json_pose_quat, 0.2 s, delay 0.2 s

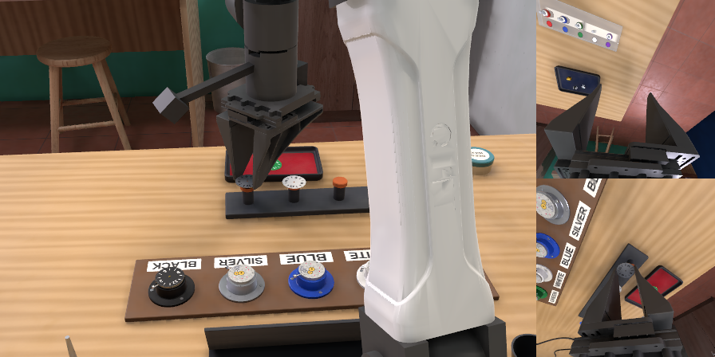R 402 -217 855, 0 0 -100, 76 65 0, 28. L 395 296 913, 3 0 -100, -4 100 0, 75. Camera -127 -162 1194, 83 -12 -54, -15 -99 -1
{"right": {"position": [0.402, -0.217, 0.855], "rotation": [0.000, -0.416, -0.909, 0.001], "gripper": 0.028}, "left": {"position": [0.395, 0.296, 0.913], "rotation": [0.013, -0.019, 1.000, -0.002], "gripper": 0.075}}

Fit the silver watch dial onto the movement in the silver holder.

{"right": {"position": [0.356, -0.215, 0.864], "rotation": [0.004, -0.533, -0.846, 0.002], "gripper": 0.026}}
